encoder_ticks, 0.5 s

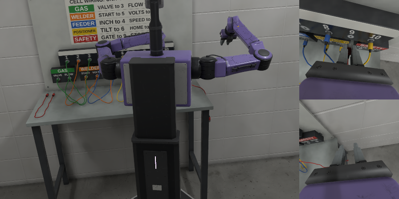R joints 87 74 116 101 61 81 -10, 603 -364 1106, 68 18 -71, 25 -97 -1, 30. L joints 96 28 95 101 14 115 46, 599 80 1040, 68 17 -71, 25 -97 0, 15. Torso joints 700. Base. Camera -1446 -211 1628, 90 16 -41, 15 -99 -6
3038,2894,3366,3202,2740,2975,1935,30,3141,2363,3128,3199,2208,3353,2573,15,700,0,0,2048

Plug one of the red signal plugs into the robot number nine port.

3038,2893,3366,3201,2739,2975,1935,30,3122,2361,3129,3171,2204,3318,2573,0,700,0,0,2048
